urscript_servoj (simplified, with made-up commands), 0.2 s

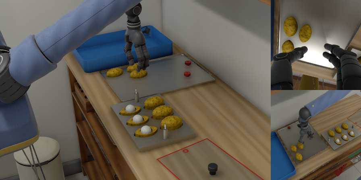R joints 122 16 -116 107 -65 24 -96, 699 32 97, 0 0 -100, 11 -99 0, 52, tips 0 -39 177, 15 36 179, -15 35 178. Torso joints 536. Base. Camera -161 -1623 958, 40 79 -47, 87 -48 -6
servoj([2.1232, 0.2724, -2.0214, 1.8704, -1.1367, 0.4189, -1.6817])
rq_move(169)
set_thumb([0.000, -0.039, 0.177])
set_index([0.015, 0.036, 0.179])
set_middle([-0.015, 0.035, 0.178])
set_torso([0.536])
set_base([0.000, 0.000, 0.0000])

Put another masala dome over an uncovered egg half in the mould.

servoj([2.0933, 0.2349, -2.0065, 1.8080, -1.1533, 0.4185, -1.5521])
rq_move(162)
set_thumb([0.000, -0.040, 0.177])
set_index([0.015, 0.038, 0.178])
set_middle([-0.015, 0.038, 0.178])
set_base([0.000, 0.000, 0.0002])
